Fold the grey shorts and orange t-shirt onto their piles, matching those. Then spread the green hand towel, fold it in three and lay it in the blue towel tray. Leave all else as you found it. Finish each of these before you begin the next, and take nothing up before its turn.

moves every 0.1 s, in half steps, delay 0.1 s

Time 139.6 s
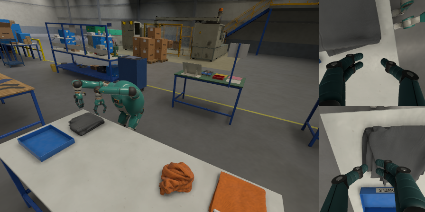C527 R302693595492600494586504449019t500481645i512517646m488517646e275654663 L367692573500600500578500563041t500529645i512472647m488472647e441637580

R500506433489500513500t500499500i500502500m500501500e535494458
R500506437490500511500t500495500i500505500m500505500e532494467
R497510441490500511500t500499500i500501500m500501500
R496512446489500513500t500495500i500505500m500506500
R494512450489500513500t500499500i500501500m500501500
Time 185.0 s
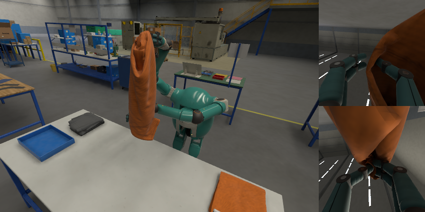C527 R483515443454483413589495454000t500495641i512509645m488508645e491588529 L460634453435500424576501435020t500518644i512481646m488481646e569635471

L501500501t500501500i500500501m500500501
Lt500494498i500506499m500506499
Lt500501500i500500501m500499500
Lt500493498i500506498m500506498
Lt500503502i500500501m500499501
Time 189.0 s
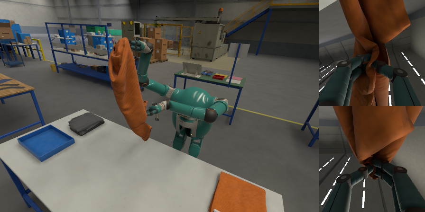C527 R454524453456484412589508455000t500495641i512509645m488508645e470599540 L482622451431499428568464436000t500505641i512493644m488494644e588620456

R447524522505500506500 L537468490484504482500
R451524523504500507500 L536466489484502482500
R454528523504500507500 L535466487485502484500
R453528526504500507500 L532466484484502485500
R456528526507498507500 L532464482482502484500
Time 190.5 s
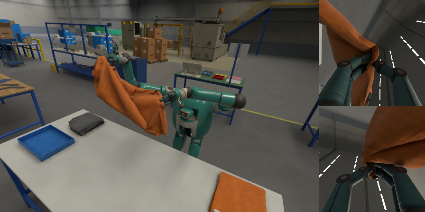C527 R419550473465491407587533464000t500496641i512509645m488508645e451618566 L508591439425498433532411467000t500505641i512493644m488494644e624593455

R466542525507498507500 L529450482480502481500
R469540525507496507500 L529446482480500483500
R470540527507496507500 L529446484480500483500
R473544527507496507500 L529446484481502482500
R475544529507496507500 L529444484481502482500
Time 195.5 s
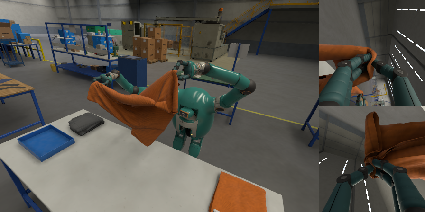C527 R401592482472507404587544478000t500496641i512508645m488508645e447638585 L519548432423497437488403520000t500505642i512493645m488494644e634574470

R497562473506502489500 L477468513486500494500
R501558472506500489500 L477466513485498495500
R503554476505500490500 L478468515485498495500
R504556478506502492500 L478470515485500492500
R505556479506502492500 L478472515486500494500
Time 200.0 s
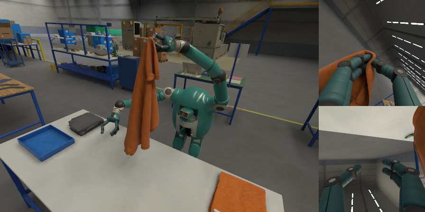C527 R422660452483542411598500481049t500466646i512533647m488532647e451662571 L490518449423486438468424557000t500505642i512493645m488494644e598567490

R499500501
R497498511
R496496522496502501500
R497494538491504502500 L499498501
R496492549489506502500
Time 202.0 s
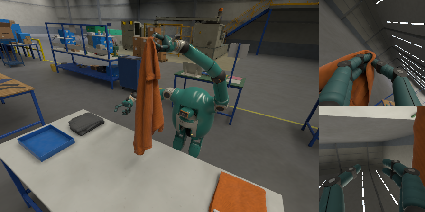C527 R435641495466512407594500466049t500466646i512533647m488533647e459671614 L490518449423486438468424557000t500505642i512493645m488494644e597567490

R512484519
R507490510
hold
hold
hold
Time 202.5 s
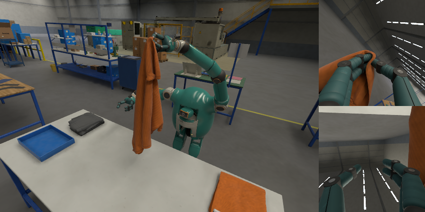C527 R438638498464509407593500464049t500466646i512533647m488533647e460672616 L490518449423486438468424557000t500505642i512493645m488494644e597567490

hold
hold
hold
hold
hold
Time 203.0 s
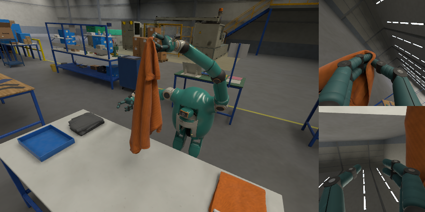C527 R438638498464509407593500464049t500466646i512533647m488533647e460672616 L490518449423486438468424557000t500505642i512493645m488494644e597567490

hold
hold
hold
hold
hold
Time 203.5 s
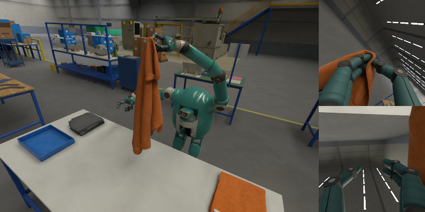C527 R438638498464509407593500464049t500466646i512533647m488533647e460672616 L490518449423486438468424557000t500505642i512493645m488494644e597567490

hold
hold
hold
hold
hold
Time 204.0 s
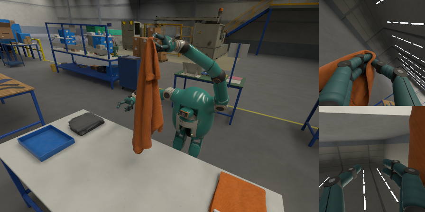C527 R438638498464509407593500464049t500466646i512533647m488533647e460672616 L490518449423486438468424557000t500505642i512493645m488494644e597567490

hold
hold
hold
hold
hold
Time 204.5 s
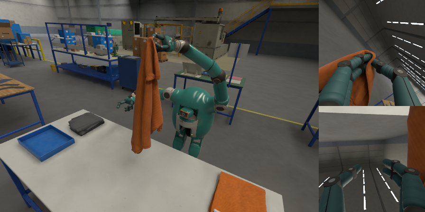C527 R438638498464509407593500464049t500466646i512533647m488533647e460672616 L490518449423486438468424557000t500505642i512493645m488494644e597567490

hold
hold
hold
hold
hold
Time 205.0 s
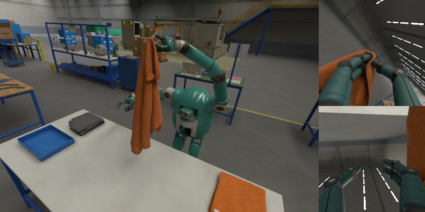C527 R438638498464509407593500464049t500466646i512533647m488533647e460672616 L490518449423486438468424557000t500505642i512493645m488494644e597567490

hold
hold
hold
hold
hold
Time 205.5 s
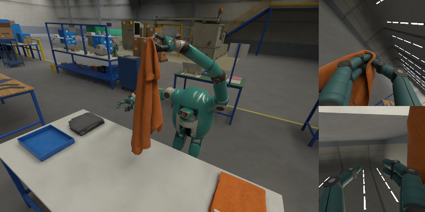C527 R438638498464509407593500464049t500466646i512533647m488533647e460672616 L490518449423486438468424557000t500505642i512493645m488494644e597567490

hold
hold
hold
hold
hold
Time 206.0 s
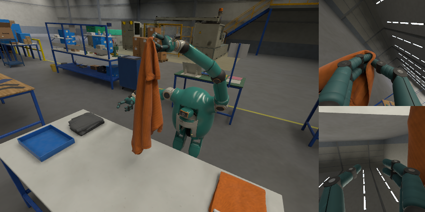C527 R438638498464509407593500464049t500466646i512533647m488533647e460672616 L490518449423486438468424557000t500505642i512493645m488494644e597567490

hold
hold
hold
hold
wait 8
R501492499499494501500
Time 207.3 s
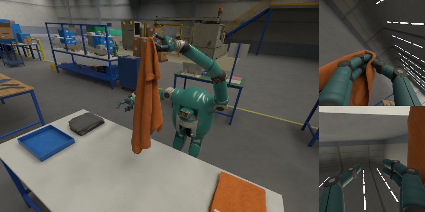C527 R438638498464509407593500464049t500466646i512533647m488533647e460672616 L490518449423486438468424557000t500505642i512493645m488494644e597567490

R503482497497488500500t500501500i500499500m500499500
R506472497497482500500
R507464496497478500500
R510460493496474501500t500506499i500495499m500496499
R512456492494470500500t500503500i500497500m500497500e488448505
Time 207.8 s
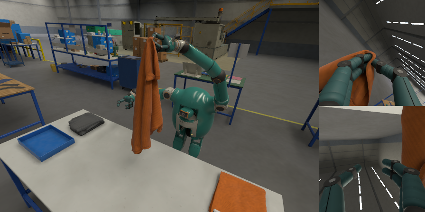C527 R439631497479507403598500479048t500467646i512532647m488532647e458661620 L490518449423486438468424557000t500505642i512493645m488494644e597567490

R513454491494470500500t500508498i500494499m500494499e488460492
R515456489494470500500t500501500i500498500m500498500
R518456487494468500500t500505499i500496499m500496499
R520458487494468500500t500500501i500499501m500499501
R522460485496468501500t500504500i500496500m500496500
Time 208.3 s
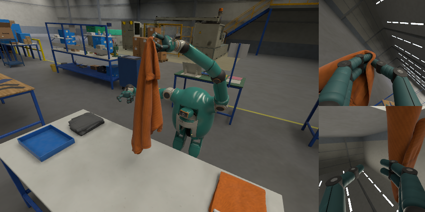C527 R444619494507502400600499507036t500474645i512526646m488527646e454658612 L490518449423486438468424557000t500505642i512493645m488494644e597568490

R523462484496468501500t500499501i500500501m500499501
R524464481497468500500
R524466478500470500500t500499500i500501500
R525466477500470500500e486480437
R527466473499468501500i500499500e488478433
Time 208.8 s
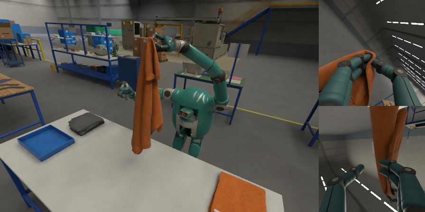C527 R451609489536500407593500536035t500474645i512526647m488525647e450657594 L490518449423486438468424557000t500505642i512493645m488494644e597567490

R527468470499468501500
R528470466500470500500m500499500
R530468462500470500500
R532470460500470500500
R530474462500472500500
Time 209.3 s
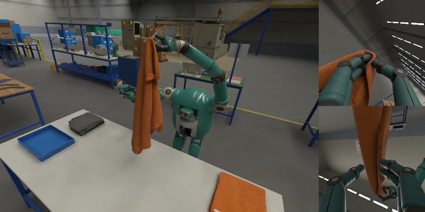C527 R459600480562500421579501562034t500474645i512525647m488525647e449651572 L490518449423486438468424557000t500505642i512493645m488494644e597568490

R527478464500474500500i500499500m500499500
R521482473500480500500t500501500
R515488481500488500500
R509494492500494500500
R503498497
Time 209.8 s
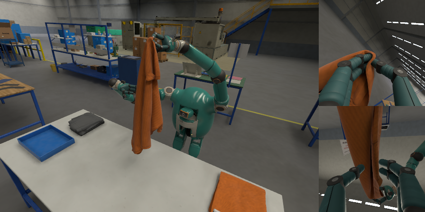C527 R466595473576500435565501576032t500475645i512524647m488524647e451645558 L490518449423486438468424557000t500505642i512493645m488494644e597568490

hold
R500500500
Ri500499500m500499500
R503500497
R507502496500496500500
R513502494500494500500t500503499i500497499m500497499
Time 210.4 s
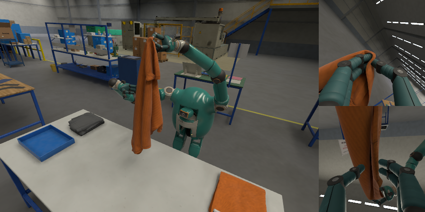C527 R467595473577500436564501577031t500475645i512523647m488523647e452645557 L490518449423486438468424557000t500505642i512493645m488494644e597568490

R516502491500492500500t500502500i500498500m500499500
R519504488503492500500t500505499i500496499m500495499
R520504487503490500500t500501501i500499500m500499500
R522502485500490500500t500503499i500497499m500497499e506492483
R522502485500490500500t500510497i500492498m500492498
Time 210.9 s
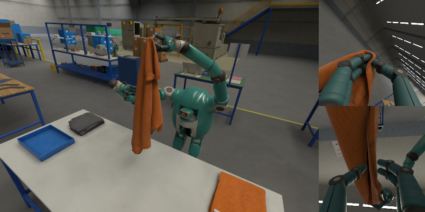C527 R472596469582500442558500582024t500479645i512520646m488520646e453644552 L490518449423486438468424557000t500505642i512493645m488494644e597568490

R522502488500494500500t500502500i500498500m500498500
R522502488500496500500t500497501i500502501m500502501
R520502487t500494502
R522500488500496500500
R522500488
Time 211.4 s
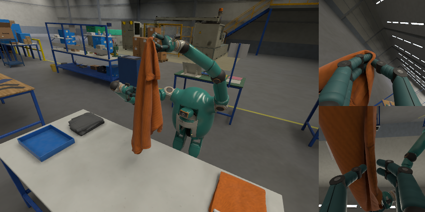C527 R478596466584500446554500584024t500479645i512519646m488519646e455644549 L490518449423486438468424557000t500505642i512493645m488494644e597568490

R522500488500496500500
R522500488
R520500490500498500500
R515500492
R509500495500498500500
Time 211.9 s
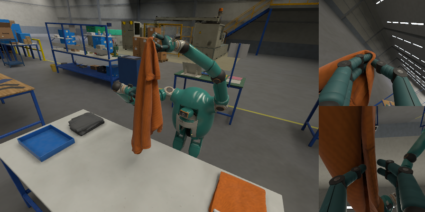C527 R483596463585500448552500585024t500479645i512520646m488520646e456645546 L490518449423486438468424557000t500505642i512493645m488494644e597568490

hold
hold
R500500500
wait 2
Rt500502500i500498500m500498500
Rt500505499i500496499m500496499
Rt500502500i500498500m500498500
Rt500507498i500495499m500494499
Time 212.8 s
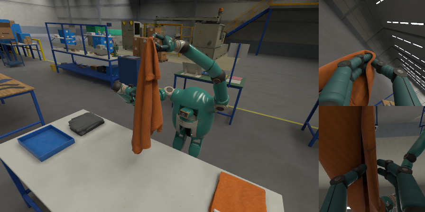C527 R484596463586500449551500586019t500482645i512517646m488517646e457645545 L490518449423486438468424557000t500505642i512493645m488494644e597568490

Rt500512496i500490497m500490497
Rt500521490i500483493m500483493
R499500501t500524487i500480491m500480491
Rt500518490i500484493m500484493
hold
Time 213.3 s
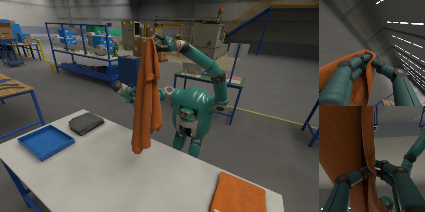C527 R484596463586500449551500586000t500495640i512506642m488506642e457645545 L490518449423486438468424557000t500505642i512493645m488494644e597568490

Rt500516491i500485494m500485494
Rt500517490m500485493
R499500501i500485493
Rt500518489i500484492m500484492
hold
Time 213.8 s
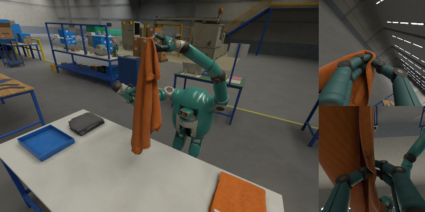C527 R483596463586500449551500586000t500495640i512505643m488506643e457645545 L490518449423486438468424557000t500505642i512493645m488494644e597568490

hold
hold
hold
hold
R496496504497504503500 L504500499501500501500
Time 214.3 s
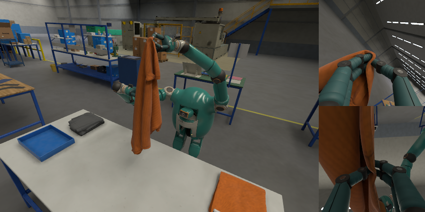C527 R483596463586500449551500586000t500495640i512505643m488506643e457645545 L490518449423486438468424557000t500505642i512493645m488494644e597568490

R490492507496508504500 L510502496504500502500
R485488511494512508500 L515502492506498503500
R481482515492516512500 L519504491507498505500
R478478517491520514500 L523504490507498505500
R476478519488522514500e481488542 L523506490508498503500
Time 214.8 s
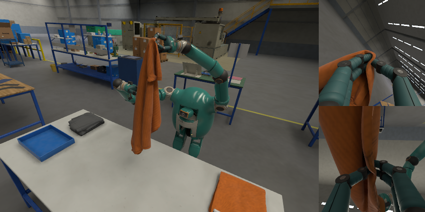C527 R479593466578504438562510578000t500495640i512505643m488506643e454643551 L494519447424486436470420553000t500505642i512493645m488494644e602567488

R475478517488522514500 L523506490510498505500e524494494
R475476517489522515500 L523506490510500505500e527494494
R478474517489522515500 L525504488510500505500
R479476516489522515500 L523508487510498505500
R479474516488522514500 L524506491508498506500
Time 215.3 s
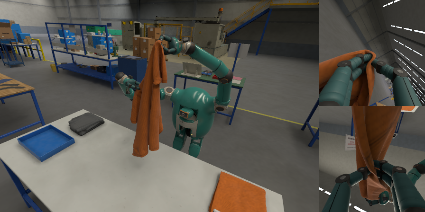C527 R472586470563506423574527562000t500495640i512505643m488506643e450640561 L501521444426489434473415545000t500505642i512493645m488494644e608566485

R478476515488524514500 L524506491508498506500
R481478512489524515500 L523506490510498505500
R484474512489522515500 L522506488510498505500
R487474512489522515500t500518490 L520508490510498505500
R488476511489522515500 L523508490510498505500
